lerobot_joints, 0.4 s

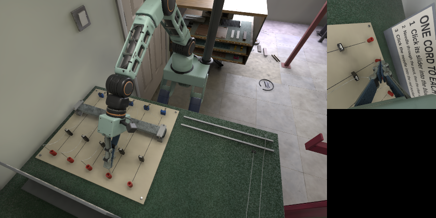R joints 14 33 9 87 1 20 85, 752 -68 78, 65 0 -76, 76 -6 65, 0. Torso joints 235. Base. Camera 873 201 644, -58 -23 -78, -35 94 -2
{"j1.pos": 13.5, "j2.pos": 32.9, "j3.pos": 9.0, "j4.pos": 86.8, "j5.pos": 0.7, "j6.pos": 20.4, "j7.pos": 85.3, "grip.pos": 0, "t1.pos": 234.9, "forward.pos": 0.0, "left.pos": 0.0, "turn_left.pos": 0.0}

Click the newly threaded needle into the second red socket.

{"j1.pos": 21.3, "j2.pos": 35.2, "j3.pos": 20.7, "j4.pos": 84.3, "j5.pos": -15.6, "j6.pos": 22.3, "j7.pos": 53.2, "grip.pos": 0, "t1.pos": 235.9, "forward.pos": 0.0, "left.pos": 0.1, "turn_left.pos": 0.0}
